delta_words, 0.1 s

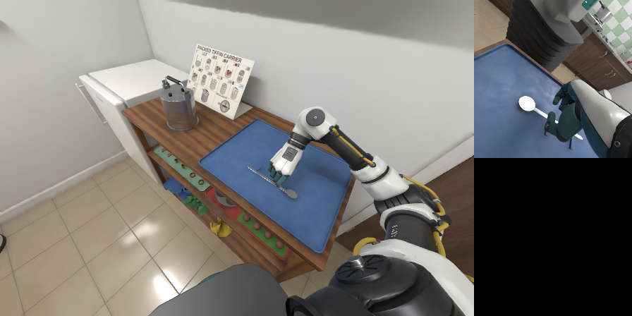R 185 461 321, 0 100 0, -63 0 -78, 7, tips 17 31 107, 18 63 108, 6 43 74, -10 40 66, -21 39 60. Base. Head -25 40. Camera 508, 4 73 68, 100 -6 0

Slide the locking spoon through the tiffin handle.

R right 6 down 22 near 2 tipaway 0 open 1t500500500i500500500m500500500l500500500 B500500500
